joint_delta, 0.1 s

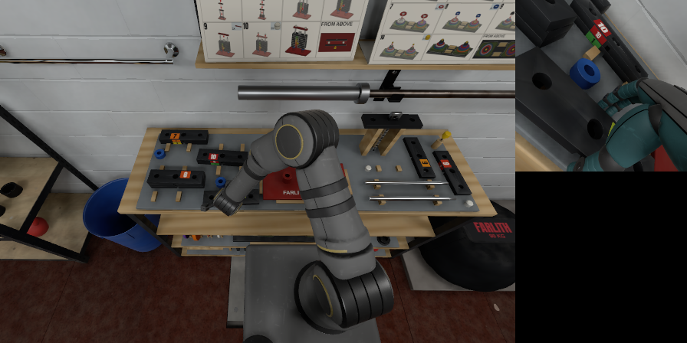R joints -16 51 31 120 63 -47 -38, 387 251 33, 0 0 -100, 100 0 0, 69, tips 12 -2 104, 18 80 105, 3 80 105. Torso joints 588. Base. Head 0 57. Camera 11 161 787, 54 0 -84, 0 -100 0

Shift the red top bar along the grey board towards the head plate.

R518455520520537510468501t500500500i500501500m500500500 B500500500 E499500
